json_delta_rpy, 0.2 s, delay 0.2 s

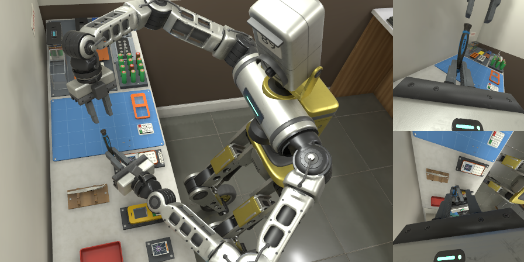R 512 -109 249, -12 24 -96, -92 -40 1, 34. L 504 -46 144, 43 -90 -5, -90 -43 1, 10. Base. Camera 572 534 1006, -30 -54 -78, -93 34 12

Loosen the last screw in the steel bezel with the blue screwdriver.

{"right": {"position": {"x": -2.8, "y": 9.4, "z": -29.1}, "rotation": {"roll": -0.1, "pitch": 0.3, "yaw": 0.2}}, "left": {"grip": 0.00}}
